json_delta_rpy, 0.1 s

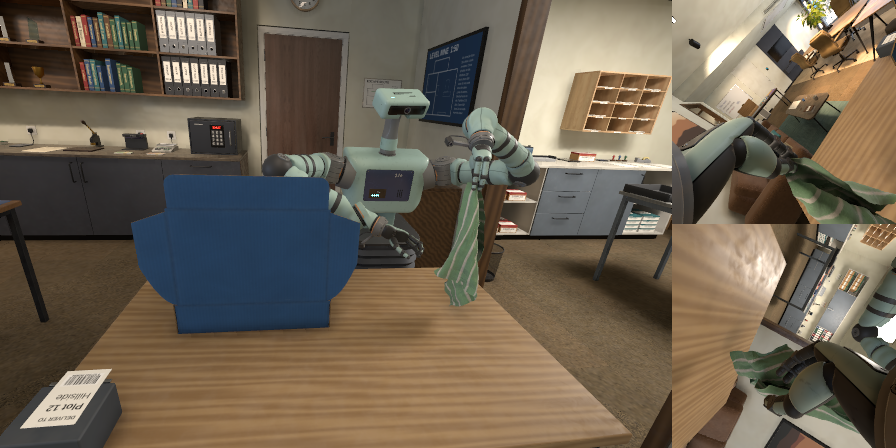R 483 -19 163, 86 32 -39, -35 94 0, 28, tips 13 19 104, 18 60 105, 3 60 105. L 556 92 389, 24 -8 -97, -93 27 -26, 0, tips 12 -34 105, 18 -42 106, 4 -38 105. Base. Camera 1302 -373 566, -93 14 -35, 13 99 5

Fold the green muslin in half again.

{"right": {"position": {"x": 1.0, "y": 2.1, "z": 0.5}, "rotation": {"roll": -1.6, "pitch": -1.9, "yaw": 2.3}}, "left": {"position": {"x": 0.0, "y": -0.5, "z": 0.3}, "rotation": {"roll": 0.0, "pitch": 0.0, "yaw": 1.3}}}
